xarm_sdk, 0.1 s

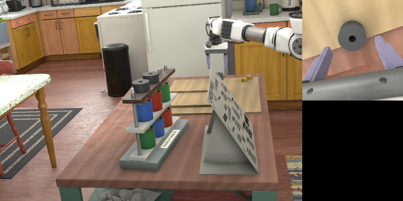R 602 -588 939, 0 0 -100, 99 -14 0, 74. Base. Camera 457 1574 1501, 22 -92 -31, -98 -20 -10
arm.set_servo_cartesian([601.8, -588.3, 938.8, 180.0, 0.0, 81.8])
arm.set_gripper_position(571)
base.move(0.0, 0.0, 0.0)

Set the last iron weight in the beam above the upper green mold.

arm.set_servo_cartesian([601.7, -587.2, 911.3, 180.0, 0.0, 81.8])
base.move(0.0, -0.1, 0.0)
